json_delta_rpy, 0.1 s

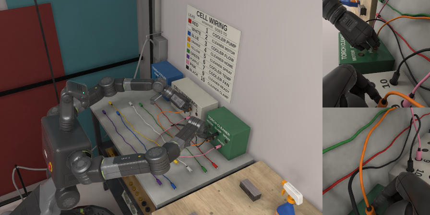R 738 -230 56, 71 -27 -66, 0 93 -38, 1, tips 13 35 125, 17 57 126, 7 45 62, -10 43 56, -22 42 51. L 738 -14 116, 70 -1 -71, 1 100 0, 2, tips 16 -33 124, 17 -56 126, 7 -45 62, -10 -44 55, -22 -42 51. Base. Camera -131 -1243 1215, 40 70 -59, 87 -49 0

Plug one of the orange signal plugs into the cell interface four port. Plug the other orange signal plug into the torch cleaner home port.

{"right": {"position": {"x": 1.4, "y": -0.1, "z": -0.1}, "grip": 0.00}, "left": {"position": {"x": 2.2, "y": 0.6, "z": 0.1}, "grip": 0.00}}
